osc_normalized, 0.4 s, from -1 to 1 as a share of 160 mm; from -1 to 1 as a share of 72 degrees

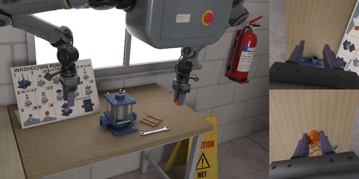R 306 -345 878, 1 0 -100, -100 -7 -1, 30. L 312 269 987, 0 0 -100, 100 0 0, 50. Base. Camera -747 577 1570, 78 -47 -42, -48 -87 9

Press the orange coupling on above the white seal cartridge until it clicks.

[0.069, 0.514, 0.237, -0.001, 0.004, -0.050, 0.99, 0.000, 0.000, 0.000, 0.000, 0.000, 0.000, -0.06, 0.000, 0.000, 0.000]
